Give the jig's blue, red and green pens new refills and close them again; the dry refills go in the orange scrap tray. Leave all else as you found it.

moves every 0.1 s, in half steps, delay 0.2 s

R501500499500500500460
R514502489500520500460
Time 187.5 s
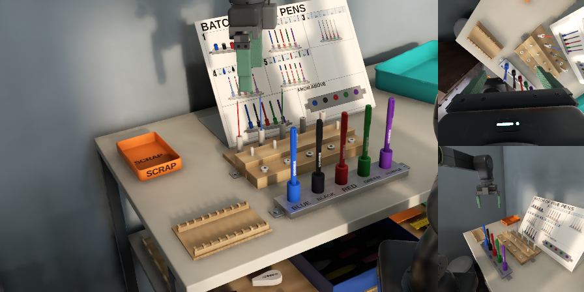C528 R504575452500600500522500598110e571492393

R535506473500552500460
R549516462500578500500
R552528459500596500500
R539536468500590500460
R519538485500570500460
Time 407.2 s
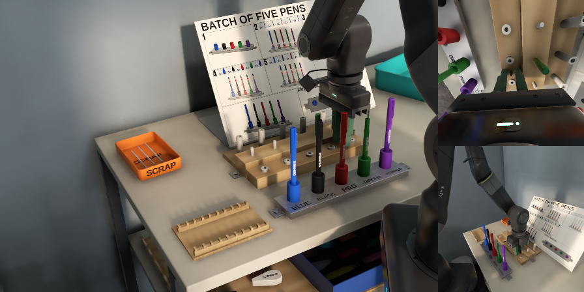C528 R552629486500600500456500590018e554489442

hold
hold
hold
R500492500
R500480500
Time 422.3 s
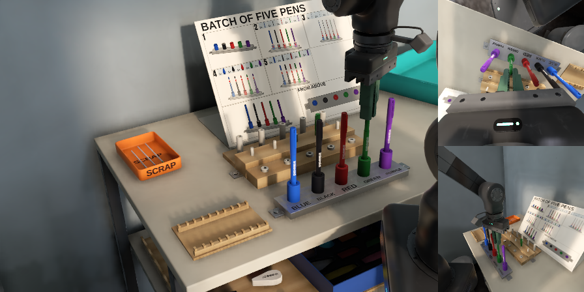C528 R557601459500600500435500424007e571473400

hold
hold
R500500500500482500500
R500500500500452500500
R500500497500426500500
R500500497500406500500
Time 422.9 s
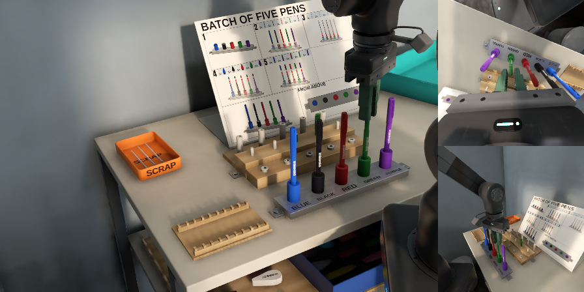C528 R557601459500600500439500420015e571473400

R499500499500394500500
R500500500500392500500
R500498500500392500500
R500498500500392500500
R499500499500392500500
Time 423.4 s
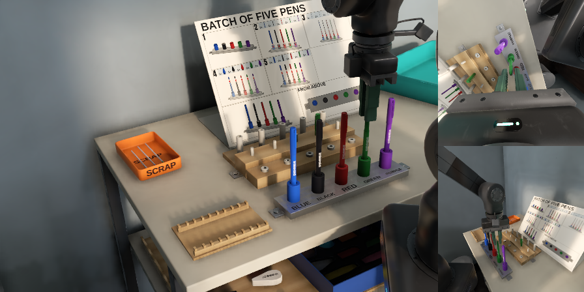C528 R557602459500600500523500403015e571473400

R499500499500392500500
R500500497500390500500
R501500499500390500500
R500500500500392500500
R500498500500392500500
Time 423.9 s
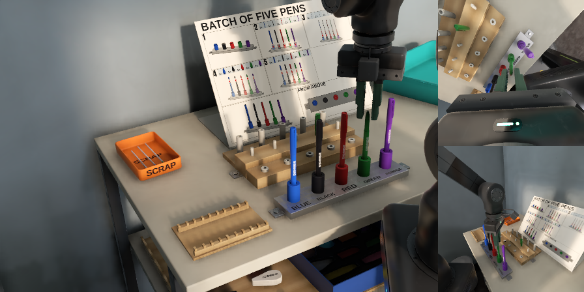C528 R557602459500600500596500471015e571473400

R499498499500392500500
R499500499500392500500
R499500499500392500500
R500500500500392500500
R500500500500392500500
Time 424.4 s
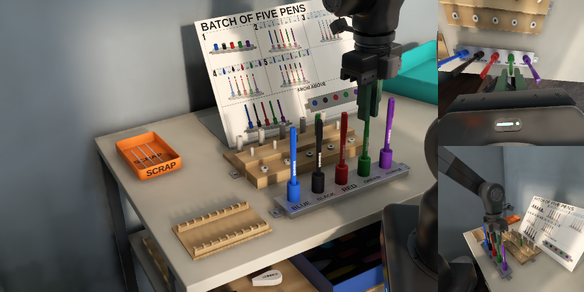C528 R557602459500600500574500568015e571473400

R500500497500392500500
R500498497500392500500
R499498499501390499500
R500500500501390499500
R500500500500392500500
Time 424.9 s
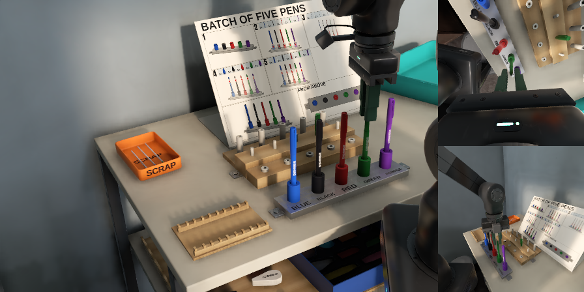C528 R557601459500600500480500598015e571473400

R500500500500392500500
R500500497500392500500
R500500497500400500500
R500498500500414500500
R500498500500440500500
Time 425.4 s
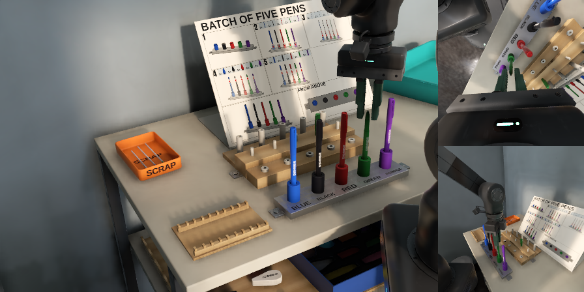C528 R557602459500600500405500532015e571473400

R499500499500474500500
R499500499500494500500
hold
hold
R500500497500500500492
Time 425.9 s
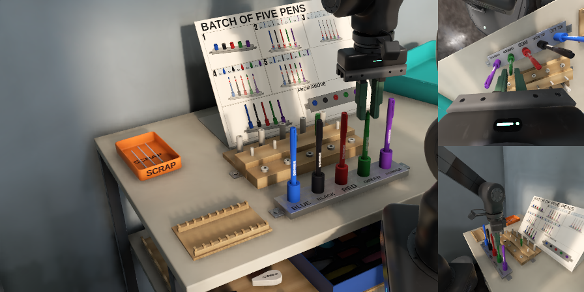C528 R557602459500600500401500486015e571473400

hold
hold
hold
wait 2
R500500500500518500497
R500500500500548500500
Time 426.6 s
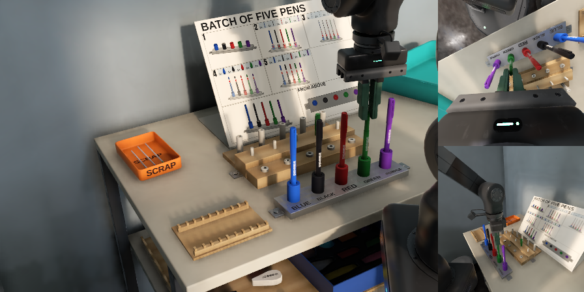C528 R557602459500600500401500486008e571473400

R500500500500574500500
R500500500500594500500
R499500499500606500500
R499500499500608500500
R499500499501608499500
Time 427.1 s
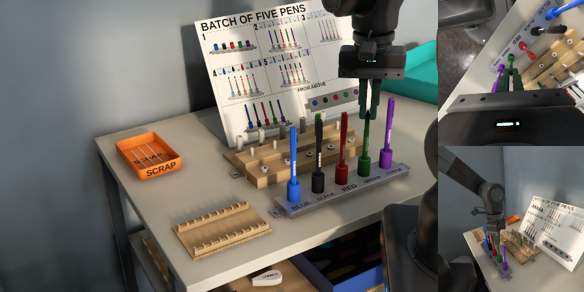C528 R557602459500600500407500538007e571473400

R500500500501608499500
R501500499500608500500
R501500499500610500500
R499500499500610500500
R499500499500608500500
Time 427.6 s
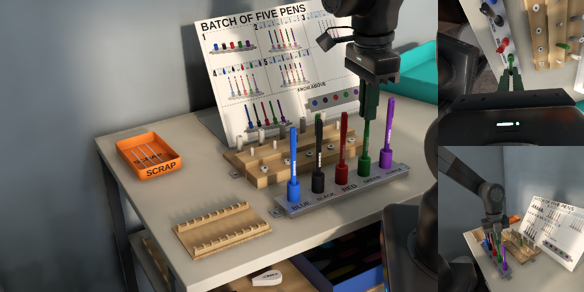C528 R557602459500600500485500599007e571473400

R500500500500608500500
R500500500500608500500
R499500499500608500500
R499500499500608500500
R500500500500608500500
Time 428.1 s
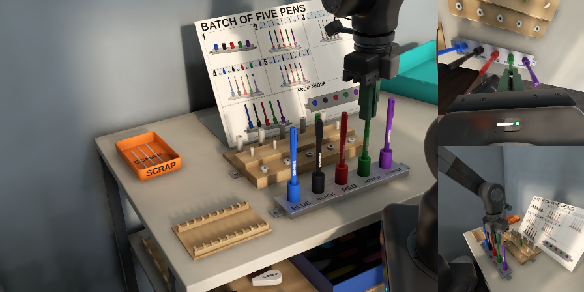C528 R557602459500600500578500563007e571473400

R501500499500608500500
R500500497500608500500
R499500499500608500500
R499500499500608500500
R500500500500610500500
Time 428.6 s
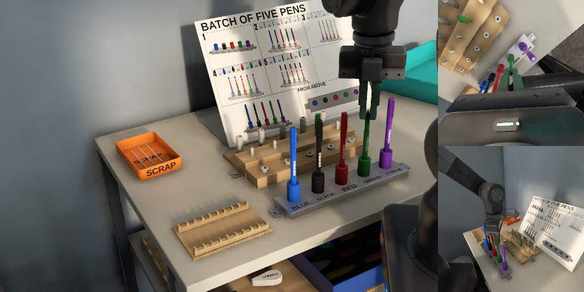C528 R557602459500600500594500465007e571473400

R501500499500610500500
R499500499500608500500
R499500499501608499500
R499500499501608499500
R500500497500600500500
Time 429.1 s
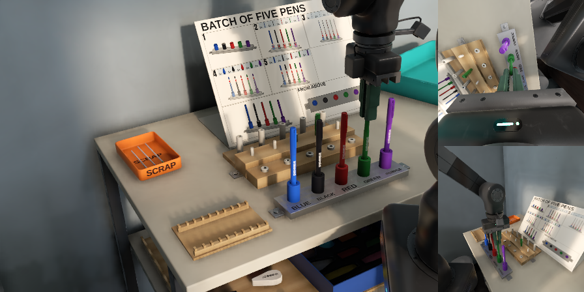C528 R557602459500600500517500401007e571473401

R501500499500586500500
R500500500500560500500
R499500499500528500500
hold
hold
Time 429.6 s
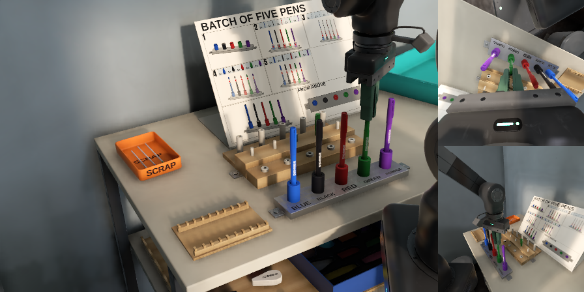C528 R558602459500600500438500422007e571473401

hold
R500500500500500500513
hold
hold
hold
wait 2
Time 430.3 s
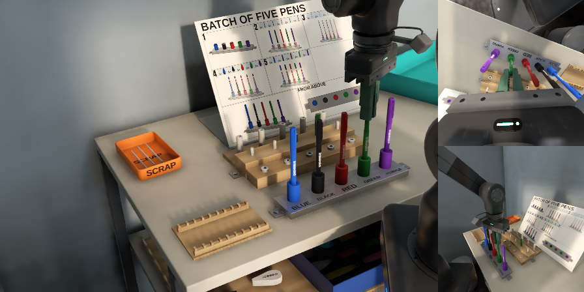C528 R558602459500600499435500424007e571473401

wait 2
R499480499
R499462501500496500500
R491462514501472501500
R484476532501446501500
R472500557500430500500
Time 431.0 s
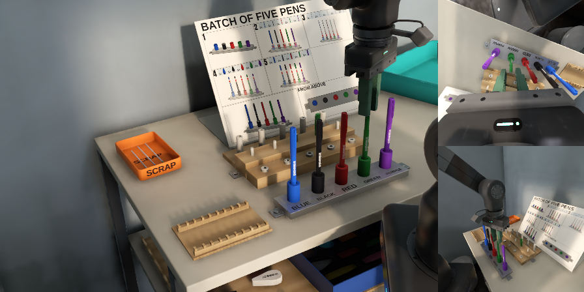C528 R557598459500600499436500423020e573473397

R461522575499422499500
R457530585500418500500
R457530585501416501500
R458534584501414501500
R463540577503414500500
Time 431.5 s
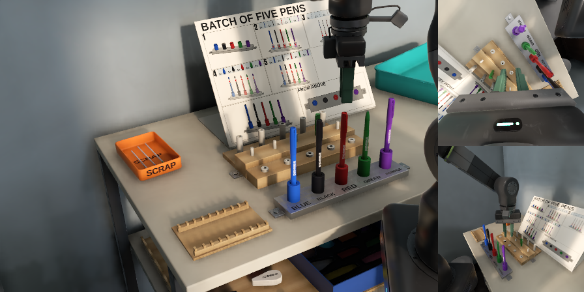C528 R549599476500600499497499400020e565476412

R473550553503420500500
R485558528500430500500
R494552511500458500500
R499540501
R502530496
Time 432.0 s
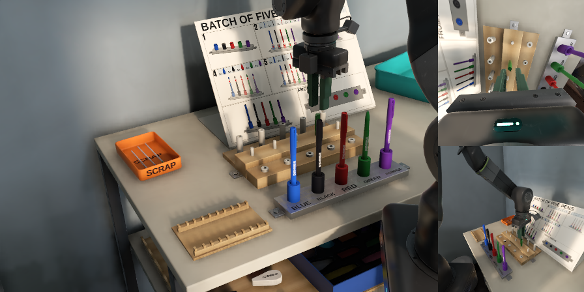C528 R541612493501600500567499426020e554484433

R502524496
R501514499
hold
hold
hold
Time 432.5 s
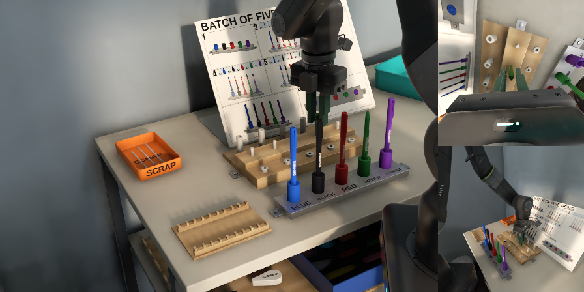C528 R540620494501600500571499430020e551488439

R499498499501500501480
hold
hold
hold
hold
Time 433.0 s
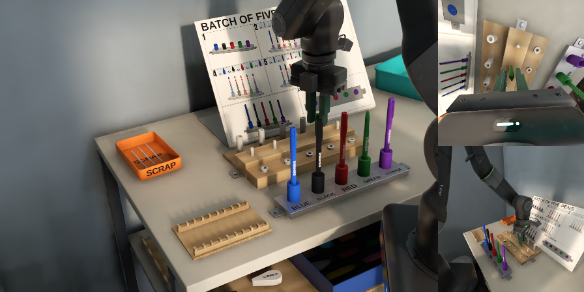C528 R540620494500600500571500430020e551488439

hold
R501488499
R501466499
R503442494500486500500
R505424487500462500500
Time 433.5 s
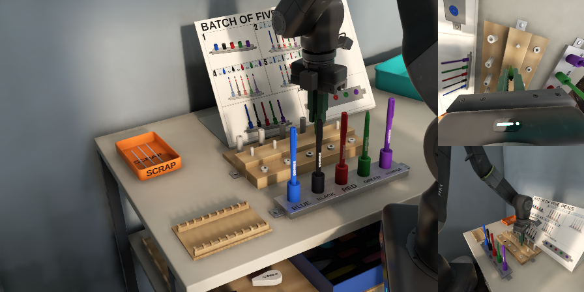C528 R540618494500600500571500430010e552487438

R511418476500444500500
R519422459499436499500
R530434441499434499500
R534448429500436500500
R537458420500438500500
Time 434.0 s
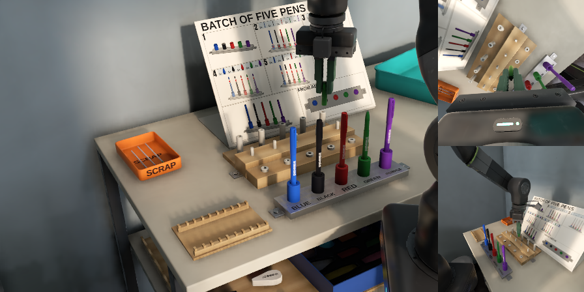C528 R544598487500600500595500467010e560479422

R540464418499440499500
R537468420499444499500
R533472427500450500500
R528484443499458499500
R518500464499468499500
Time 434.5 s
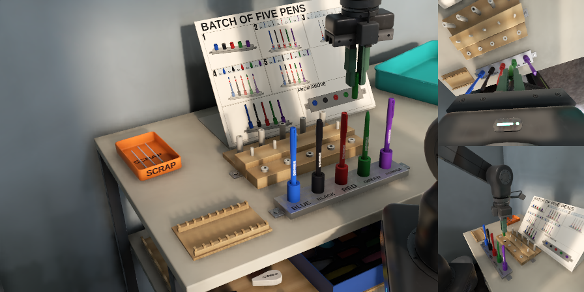C528 R554587466500600501597500524010e573473397

R506510483499478499500
R500506494500490500500
hold
hold
R500500500
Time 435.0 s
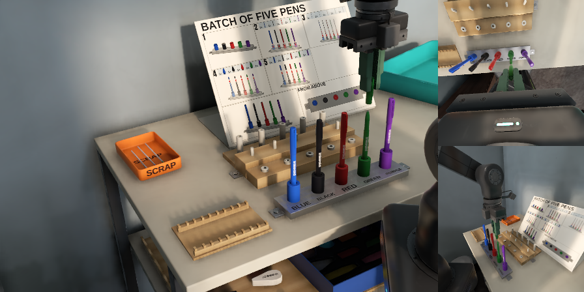C528 R557587459500600500590500544010e578473388

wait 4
R500512500
R499526499
R499538499
R499544499
R499544499
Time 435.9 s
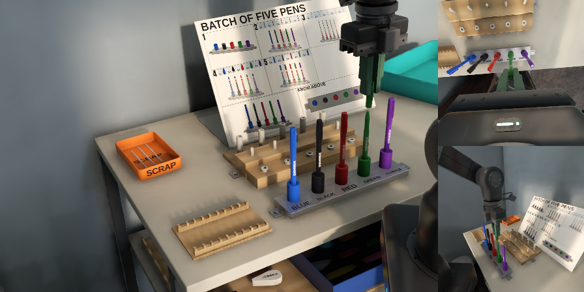C528 R557590459500600500590500544010e577473391

R499540499
R500530500
R500516500
R500508497
hold
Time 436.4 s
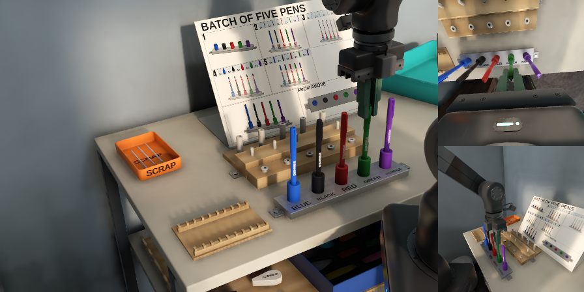C528 R557601459500600500590500544010e572473400

hold
hold
R499504499
R499498499
hold
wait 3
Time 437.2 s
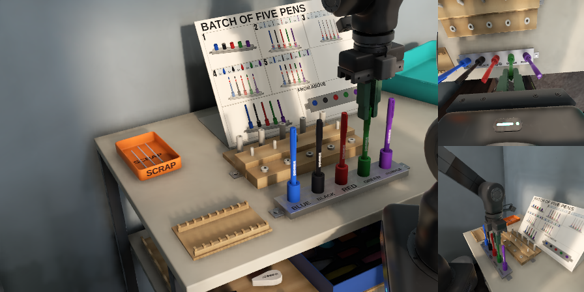C528 R557601459500600500590500544010e572473400

R500498500500500500512
hold
hold
hold
hold
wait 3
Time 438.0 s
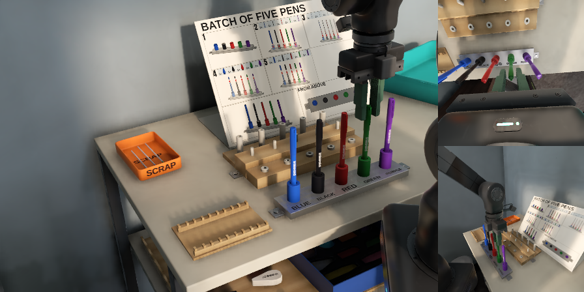C528 R557601459500600500590500544022e571473400

R500486497
R500460497
R500434494
R505416487
R513410473
R521414458
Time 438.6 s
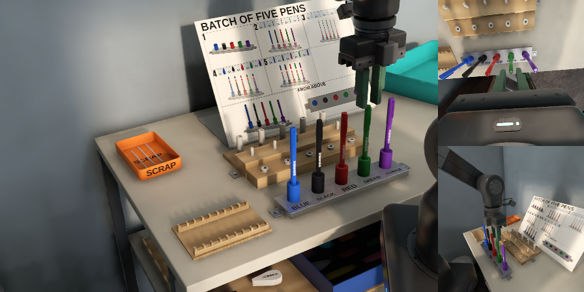C528 R557593459500600500590500544022e576473392

R522430454
R518452461
R509474475
R503490489
hold
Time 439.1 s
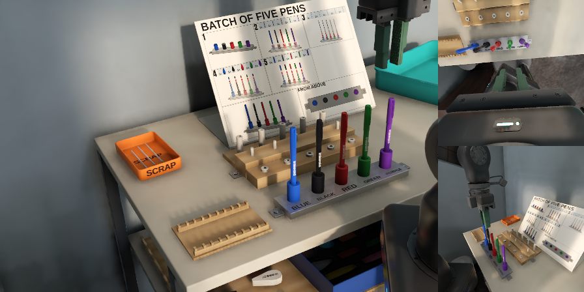C528 R562572449500600501590500544022e589475369

hold
hold
hold
hold
hold
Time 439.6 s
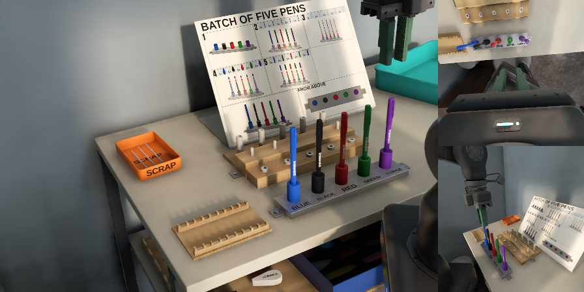C528 R563571448500600500590500544022e590476367

hold
hold
hold
hold
hold
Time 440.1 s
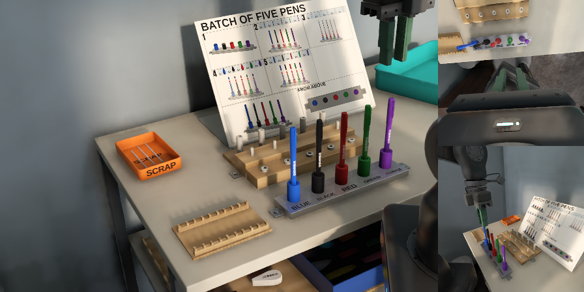C528 R563571448500600500590500544022e590476368

done
